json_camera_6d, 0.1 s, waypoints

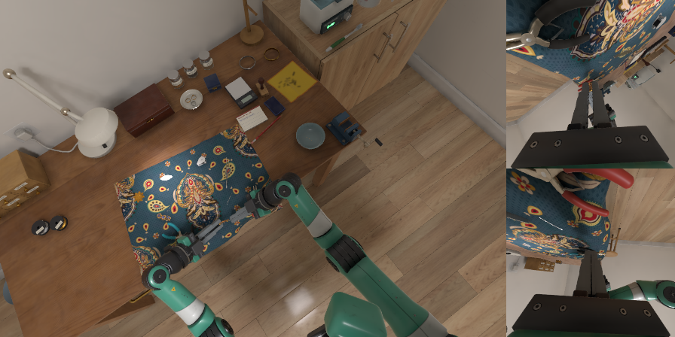R -62 165 896, -66 48 57, 40 88 -27, 0. L -116 185 891, 60 -44 66, -42 -88 -21, 6. Base. Camera 1697, -10 -31 -95
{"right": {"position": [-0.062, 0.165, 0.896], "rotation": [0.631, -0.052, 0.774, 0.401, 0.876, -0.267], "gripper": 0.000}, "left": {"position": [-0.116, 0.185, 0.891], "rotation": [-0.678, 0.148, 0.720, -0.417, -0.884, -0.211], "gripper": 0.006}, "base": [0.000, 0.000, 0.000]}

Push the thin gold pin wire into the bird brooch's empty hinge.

{"right": {"position": [-0.064, 0.166, 0.895], "rotation": [0.631, -0.053, 0.774, 0.399, 0.878, -0.265], "gripper": 0.000}, "left": {"position": [-0.116, 0.185, 0.890], "rotation": [-0.678, 0.148, 0.720, -0.417, -0.884, -0.211], "gripper": 0.003}, "base": [0.000, 0.000, 0.000]}
